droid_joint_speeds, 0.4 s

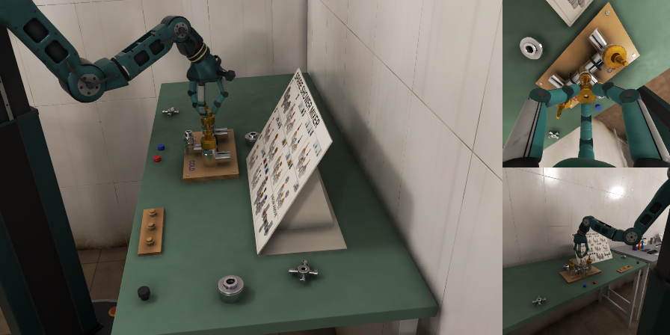R joints -76 22 91 -9 -77 -167, 210 455 994, -2 -4 -100, -47 -88 5, 24, tips 0 -20 151, 17 10 151, -18 11 152. Torso joints 827. Base. Camera 1145 -423 1544, -58 65 -50, 76 64 -5

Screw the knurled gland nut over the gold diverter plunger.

[0.04, -0.04, -0.03, 0.06, 0.10, 0.00, 0.94, 0.000, 0.000, 0.000, 0.000, 0.000, 0.000, 0.000, 0.000, 0.000, 0.000, 0.000, 0.000, 0.000]
